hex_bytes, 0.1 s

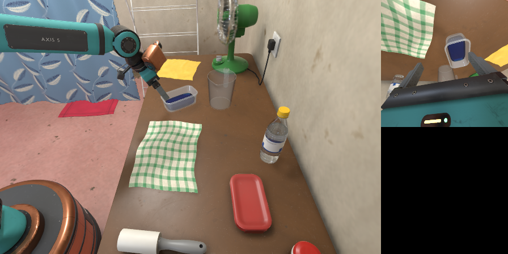R -142 455 690, 36 92 17, -44 1 90, 110. Camera 601, -4 70 72, 100 5 0

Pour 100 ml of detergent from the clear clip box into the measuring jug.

7DA87E8687EE7E37DF000
